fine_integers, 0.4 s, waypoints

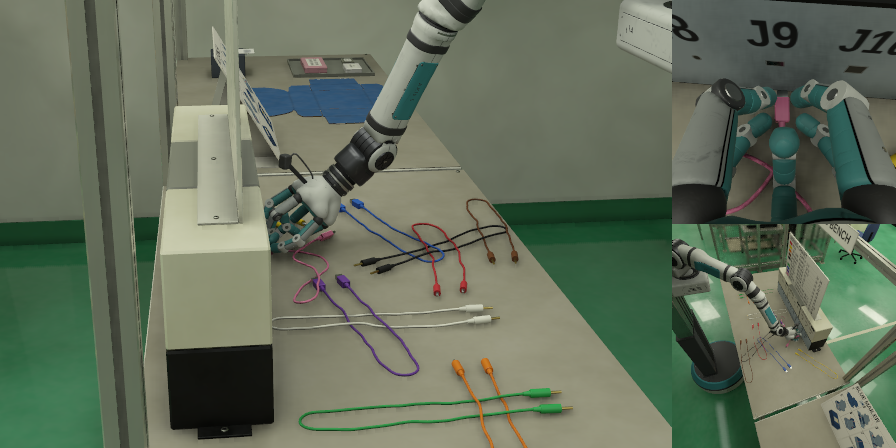R 704 -321 27, 75 7 -66, -48 -63 -61, 29, tips 0 -25 147, 23 -8 147, 12 17 146, 13 -17 93, -19 -7 147. Base. Camera 814 1445 716, -12 -93 -35, -99 13 0
70391,-32122,2660,-23065,10581,-10042,2854,0,-2497,14715,2292,-763,14666,1190,1675,14647,1268,-1711,9348,-1935,-656,14653,0,0,0

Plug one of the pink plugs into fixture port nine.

70569,-32121,1321,-23063,10653,-10161,2884,0,-2495,14717,2278,-769,14669,1146,1620,14680,1250,-1734,9368,-1901,-655,14639,-1,7,1
